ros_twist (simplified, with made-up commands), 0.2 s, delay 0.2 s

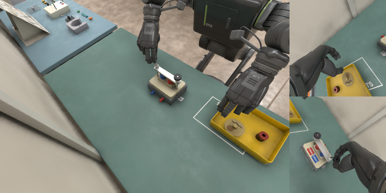R 470 -74 168, 0 0 -100, 88 47 0, 22, tips 15 28 124, 24 64 125, 6 66 126, -10 42 56, -22 41 51. L 481 264 166, 0 0 -100, -100 1 0, 34, tips 15 -22 125, 23 -71 126, 7 -72 126, -10 -40 66, -21 -39 59. Base. Camera 795 287 606, -31 -47 -83, -71 69 -13

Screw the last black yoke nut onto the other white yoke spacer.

right_twist: {linear: {x: 0.001, y: 0.002, z: -0.002}, angular: {x: 0.01, y: -0.01, z: 0.01}}
right_gripper: {position: 0.007}
right_thumb: {thumb_x: 0.000, thumb_y: 0.000, thumb_z: 0.000}
right_index: {index_x: 0.000, index_y: 0.000, index_z: 0.000}
right_middle: {middle_x: 0.000, middle_y: 0.000, middle_z: 0.000}
right_ring: {ring_x: 0.000, ring_y: 0.000, ring_z: 0.000}
right_little: {little_x: 0.000, little_y: 0.000, little_z: 0.000}
left_twist: {linear: {x: 0.000, y: -0.002, z: 0.001}, angular: {x: 0.00, y: 0.00, z: 0.00}}
left_gripper: {position: 0.034}
left_thumb: {thumb_x: 0.000, thumb_y: 0.000, thumb_z: 0.000}
left_index: {index_x: 0.000, index_y: 0.000, index_z: 0.000}
left_middle: {middle_x: 0.000, middle_y: 0.000, middle_z: 0.000}
left_ring: {ring_x: 0.000, ring_y: 0.000, ring_z: 0.000}
left_little: {little_x: 0.000, little_y: 0.000, little_z: 0.000}
cmd_vel: {linear: {x: 0.000, y: 0.000}, angular: {z: 0.00}}
